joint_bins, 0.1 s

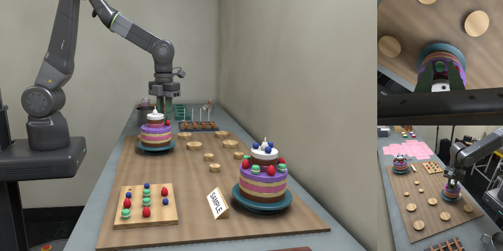R joints 8 29 92 0 60 129, 497 -127 129, 0 0 -100, 69 -73 0, 24. Torso joints 449. Base. Camera 423 -1140 357, 15 96 -25, 99 -16 0

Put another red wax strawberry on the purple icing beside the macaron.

129 123 122 128 139 126 55 128 128 128 128
